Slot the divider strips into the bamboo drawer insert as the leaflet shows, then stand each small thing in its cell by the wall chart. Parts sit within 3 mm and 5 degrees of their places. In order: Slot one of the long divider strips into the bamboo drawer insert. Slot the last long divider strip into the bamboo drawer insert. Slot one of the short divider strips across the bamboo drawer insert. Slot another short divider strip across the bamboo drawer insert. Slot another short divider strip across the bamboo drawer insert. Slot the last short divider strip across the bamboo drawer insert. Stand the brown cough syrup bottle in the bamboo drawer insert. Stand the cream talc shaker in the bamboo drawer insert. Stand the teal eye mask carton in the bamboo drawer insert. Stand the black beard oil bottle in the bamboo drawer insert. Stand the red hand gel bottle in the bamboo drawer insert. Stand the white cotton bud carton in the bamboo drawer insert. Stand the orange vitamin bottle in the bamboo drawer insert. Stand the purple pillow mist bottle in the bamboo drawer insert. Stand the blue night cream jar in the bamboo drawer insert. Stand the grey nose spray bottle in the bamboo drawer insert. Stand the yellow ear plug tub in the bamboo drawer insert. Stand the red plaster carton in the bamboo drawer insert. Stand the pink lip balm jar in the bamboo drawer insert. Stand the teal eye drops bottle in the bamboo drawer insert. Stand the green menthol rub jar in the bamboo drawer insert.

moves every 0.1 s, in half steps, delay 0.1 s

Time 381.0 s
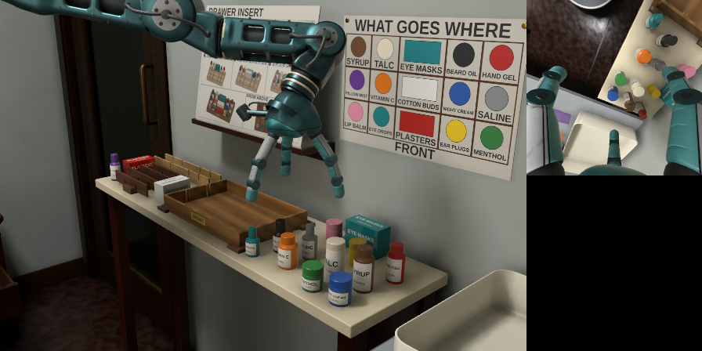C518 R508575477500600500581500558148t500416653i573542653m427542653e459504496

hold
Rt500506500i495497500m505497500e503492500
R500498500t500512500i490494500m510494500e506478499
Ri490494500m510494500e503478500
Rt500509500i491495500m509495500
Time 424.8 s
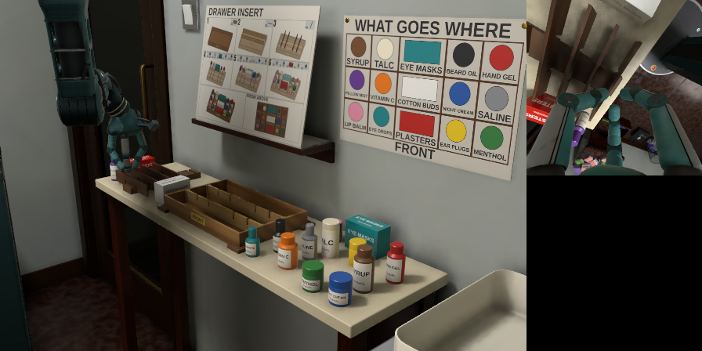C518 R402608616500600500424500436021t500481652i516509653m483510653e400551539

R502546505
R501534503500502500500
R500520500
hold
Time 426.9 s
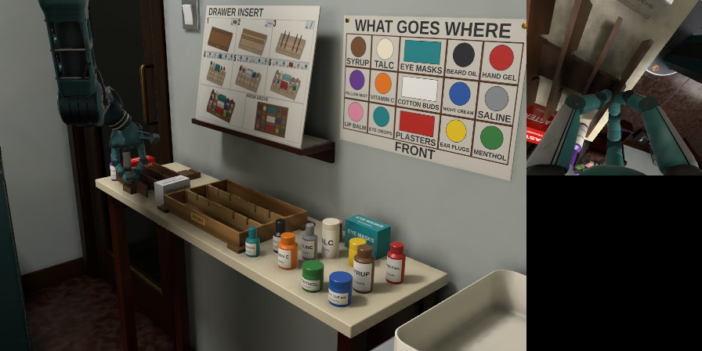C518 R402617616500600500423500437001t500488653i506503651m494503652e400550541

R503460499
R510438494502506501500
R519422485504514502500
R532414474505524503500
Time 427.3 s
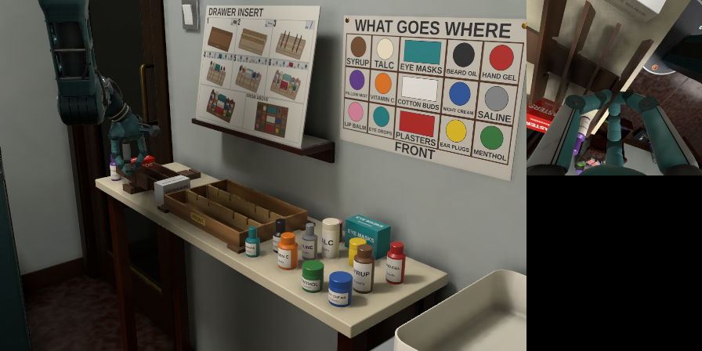C518 R403609616500600500422500438000t500488653i506503651m494503652e400550539

R544418464504532505500
R551432459503536504500
R556446455503538504500
R562460451503538504500
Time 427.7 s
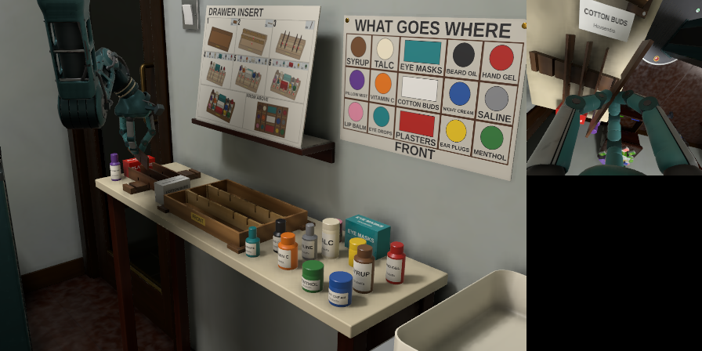C518 R410594611498600504412500452000t500488653i506503651m494503651e402551535

R566472449501538503500
R571488443499538502500
R576500438497536501500
R580512434496536500500
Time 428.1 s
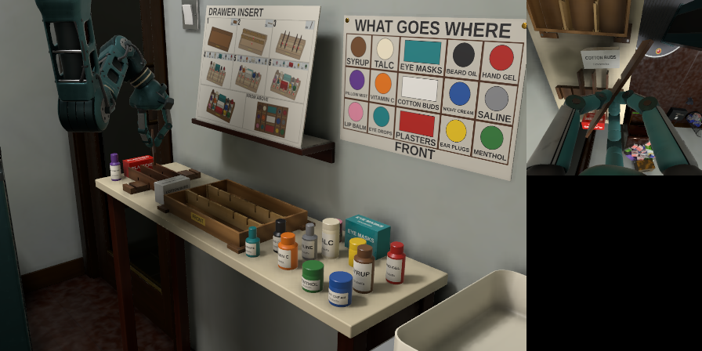C518 R425586599496600507402498481000t500488653i506503651m494503651e404552530

R580522434494536499500
R581528432494536499500
R581530432496536498500
R578530433496538498500
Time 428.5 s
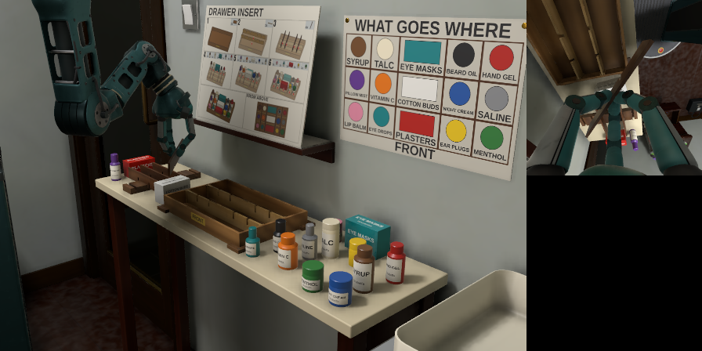C518 R441590585497600505400497507000t500488653i506503651m494503651e405553524

R578530433496538498500
R578528433495538497500
R577524435496536498500
R577520439496536498500
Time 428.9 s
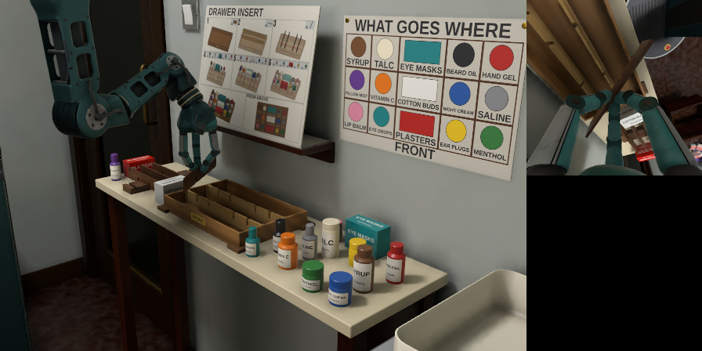C518 R458596571498600503406497534000t500488653i506503651m494503651e405553522

R579516440496538498500
R583514442496538498500
R583512442496536498500
R581514445496536498500
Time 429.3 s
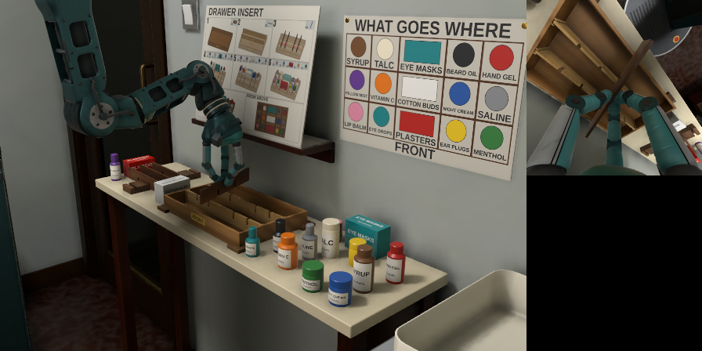C518 R474600558499600502418498558000t500488653i506503651m494503651e411552526

R576516450496534498500
R560518464496526498500
R539520478498516499500
R517514489
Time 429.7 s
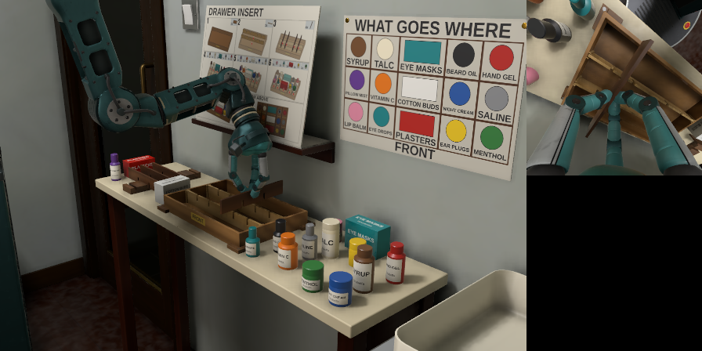C518 R490603548499600500434499575000t500488653i506503651m494503651e421550529

R505506496499502497500
hold
R499500502
hold
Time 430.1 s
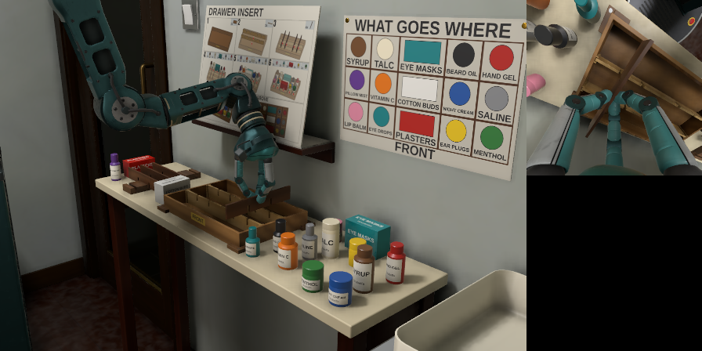C518 R492605547500600500436500577000t500488653i506503651m494503651e422550529

hold
hold
R500508500497500496500
R498516499497500494500
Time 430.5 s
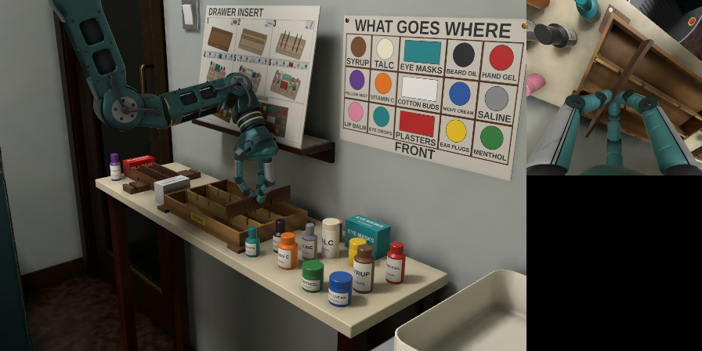C518 R492605547500600500436500577000t500488653i506503651m494503651e422550530

R498518499
R500512500499500497500
R498508499
R496506498
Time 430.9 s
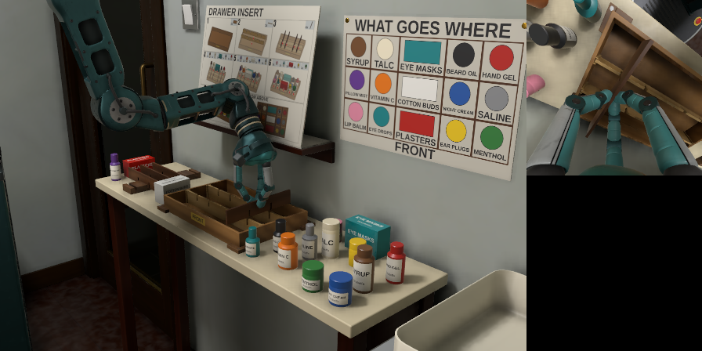C518 R492608547503600498436503577000t500488653i506503651m494503651e421550529

R500508500499500502500
R502512501495500504500
R504518502495500504500
R504520502498500504500
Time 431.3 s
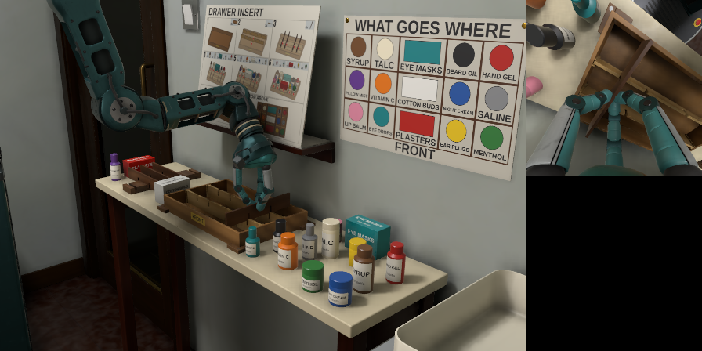C518 R492610547502600497436504577000t500488653i506503651m494503651e422550530

R502518501
R500514500
R500508500
R500504500
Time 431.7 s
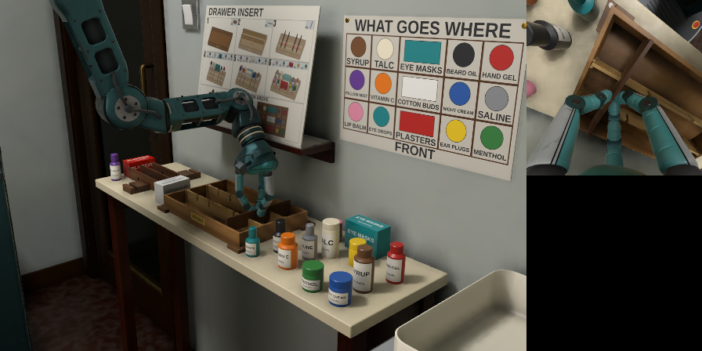C518 R492614547500600496436503577000t500488653i506503651m494503651e423550531

hold
hold
hold
R500508500
R500516500
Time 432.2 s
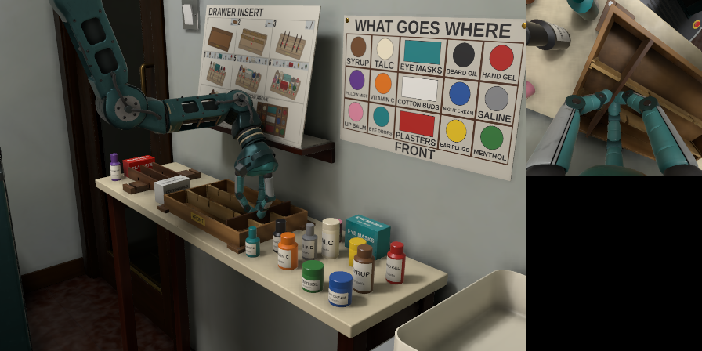C518 R492615547501600496436503577000t500488653i506503651m494503651e423550531

R500516500
R500510500
hold
R500502500
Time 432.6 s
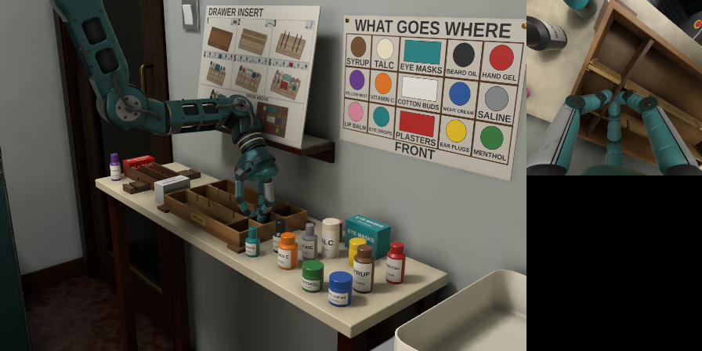C518 R492618547501600496436503577000t500488653i506503651m494503651e424550531

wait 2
Rt500518490i482489486m518489486
R501498498t500506497i493496496m507496496
Rt500499500i501500500m499500500
Rt500499500i501501500m499501500
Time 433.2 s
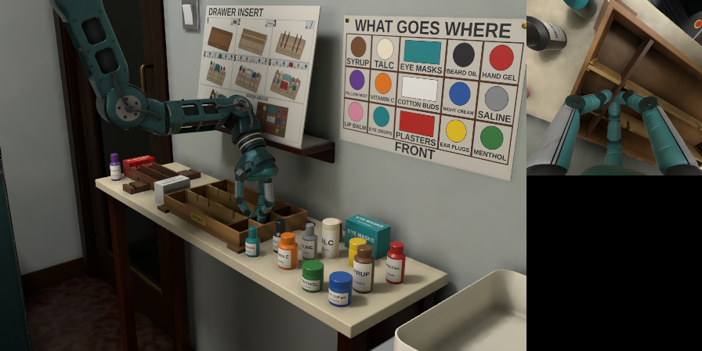C518 R492618547501600496436504577001t500487653i506503651m494503652e424550531

Rt500499500i501501500m499501500
R503496499t500498499i502501499m498501499
R503480499t500496499i505503500m495503500
R499460502500498500500t500499499i504502500
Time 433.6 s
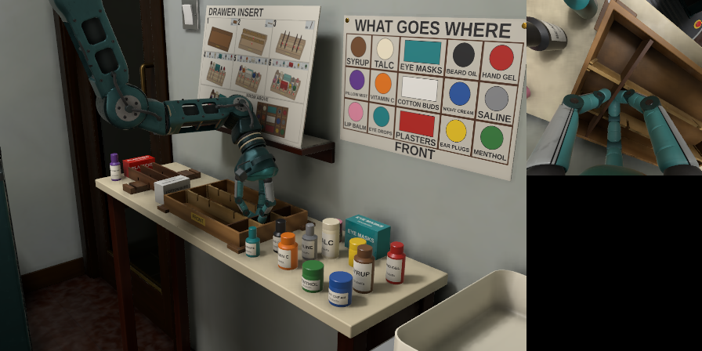C518 R492617547501600496436503577006t500485653i508505652m492505652e424550531

R489458508500494500500t500496499i508505500m492505500
R475468516500488500500t500499500i506503501m495503501
R456482531499480502500i504502501
R443488544501470503500
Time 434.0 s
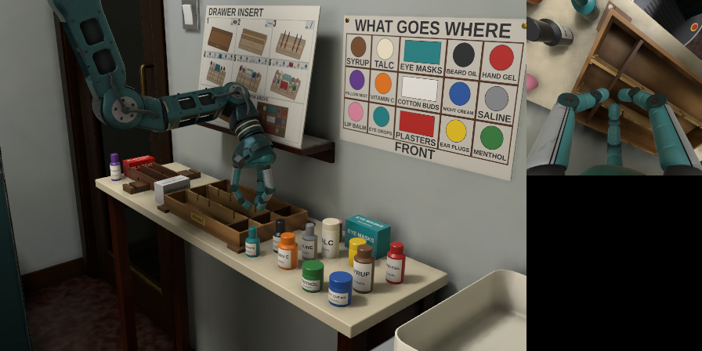C518 R490610548501600496433504574019t500481652i515509652m485509652e421550530

R433494555502466501500
R429496557502464501500
R428498559502462501500
R431498563504462502500
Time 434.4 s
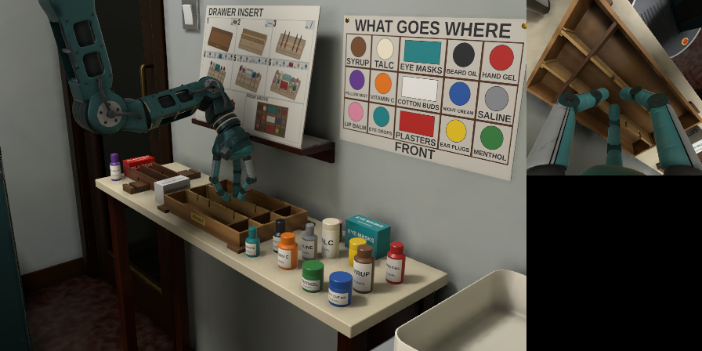C518 R477608559501600496418503557021t500481653i516509653m484509653e412552527

R431498566503462504500
R431498566501462503500
R432496568501464503500
R434496569501464503500
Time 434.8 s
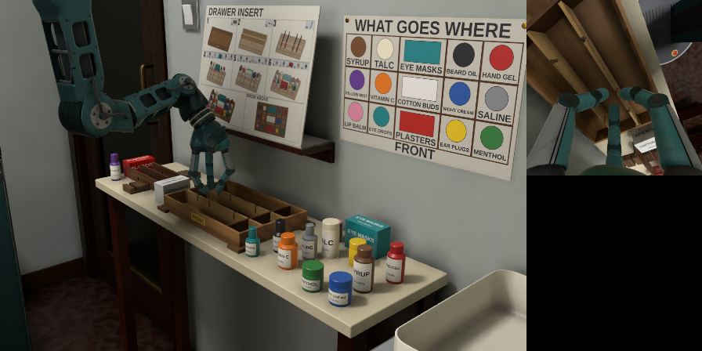C518 R462607572501600497405502532021t500481653i516509653m484509653e407553525

R434494569503462504500
R433494571503462504500
R434494569502462501500
R434494569502462501500
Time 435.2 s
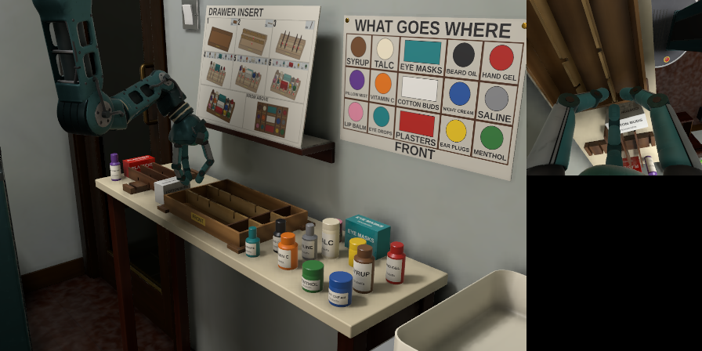C518 R448606586501600498400501506021t500481653i516509653m484509653e406552527

R432494568501464503500
R432494568501464503500
R433494567501462503500
R434494565504462502500
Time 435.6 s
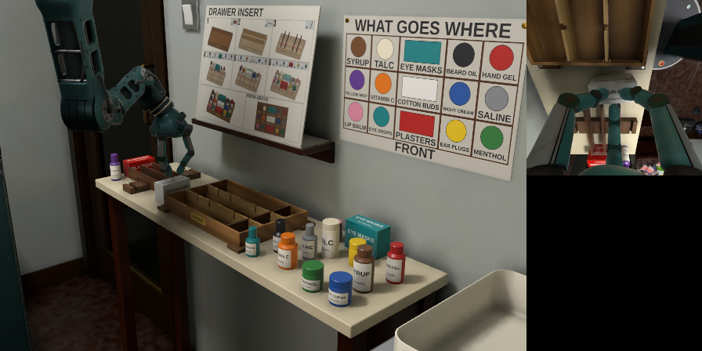C518 R434605600501600498402501479021t500481653i516509653m484509653e405552533

R435494563504462502500
R435498563501462503500
R437500564501464503500
R442506558502468501500
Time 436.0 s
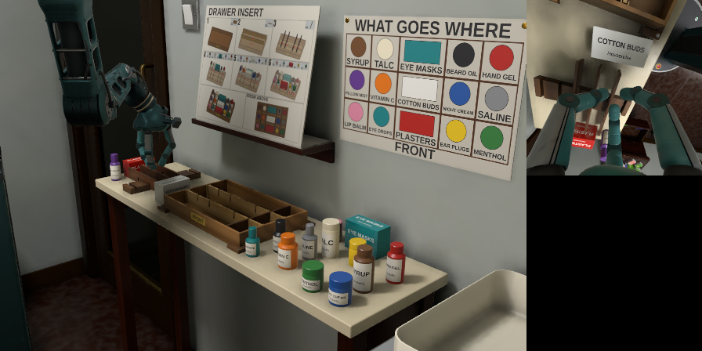C518 R420604614500600499412500453021t500481653i516509653m484509653e403550540

R455516542502476501500
R471522525502484501500
R487514511
hold
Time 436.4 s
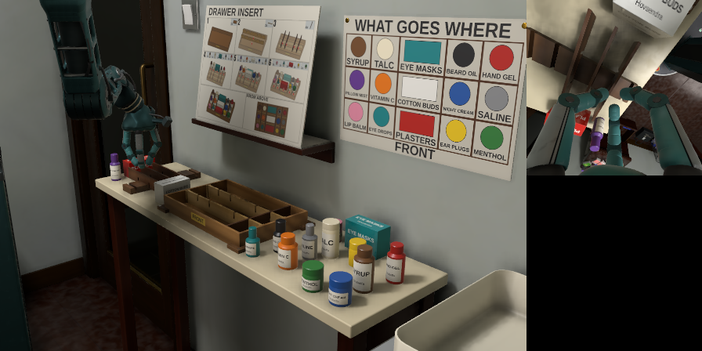C518 R410606622500600499421500438021t500481653i516509653m484509653e401549546

hold
hold
R500502500
hold
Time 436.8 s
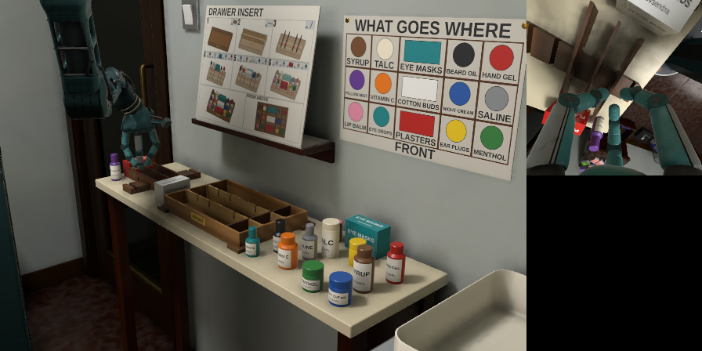C518 R409608623500600500422500437021t500481653i516509653m484509653e401548546

hold
hold
R501522498500498500500
R501544498
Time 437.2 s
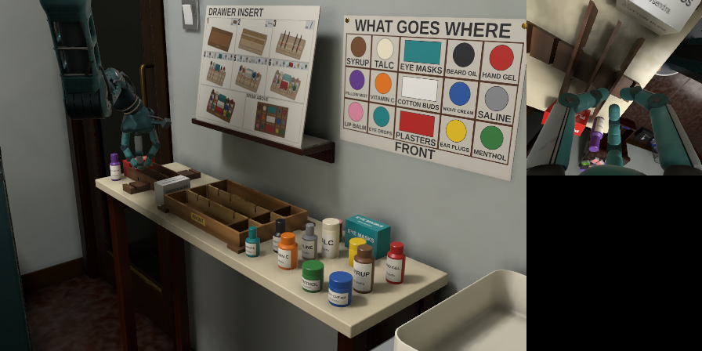C518 R409608623500600500422500437021t500481653i516509653m484509653e401548546

R501548498
R499534502
R499518502
R500506500
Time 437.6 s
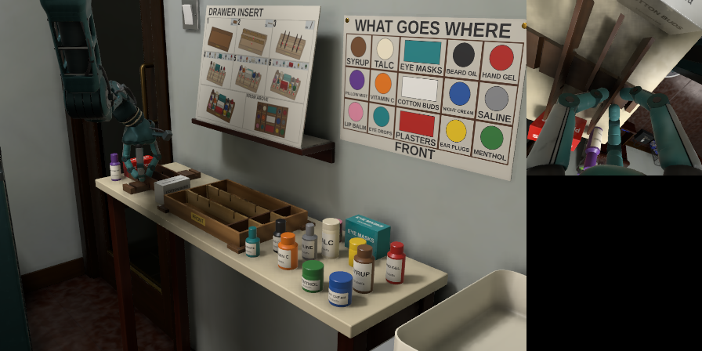C518 R409617623500600500423500436021t500481653i516509653m484509653e401548547

hold
Rt500503500i497498500m503498500
Rt500505500i495497500m505497500
Rt500505500
Rt500505500i495497500m505497500
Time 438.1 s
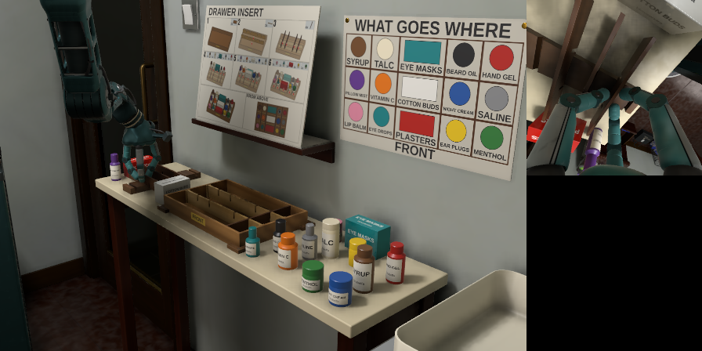C518 R409617623500600500423500436016t500484653i514508653m486508653e401548547

Rt500505500i495497500m505497500
Rt500501500i495497500m505497500
Ri494497499m501500499
Rt500503498i497498498m503498498
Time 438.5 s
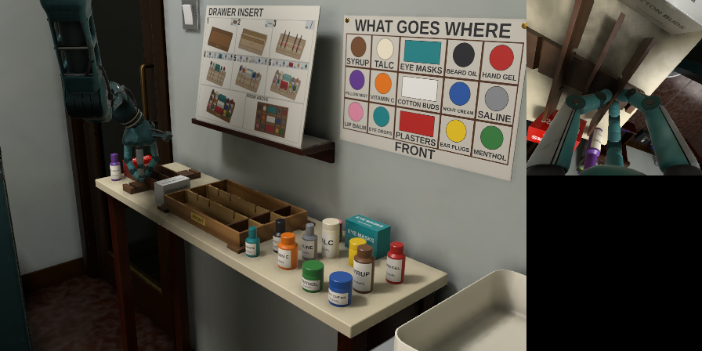C518 R409617623500600500423500436008t500487654i510506654m490506654e401548547

Rt500512494i489494493m512493493
Rt500520489i481489486m521488486
Rt500525485i475485480m525485480
R500500500t500524486m524486480
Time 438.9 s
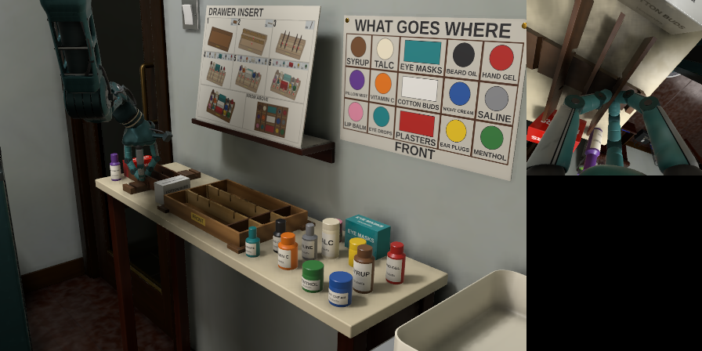C518 R409617623500600500423500436002t500487653i507504652m494504652e401548547

R500496500m524486481
R500480500
R501460498500502500500
R508442493500510500500
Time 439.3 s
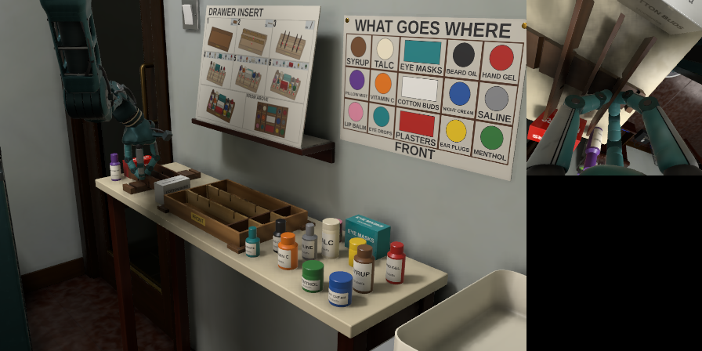C518 R409615623500600500423500436000t500488653i506503651m494503651e401548547

R516436486498520499500
R526442477498530499500
R534456470498536499500
R544472460498538499500
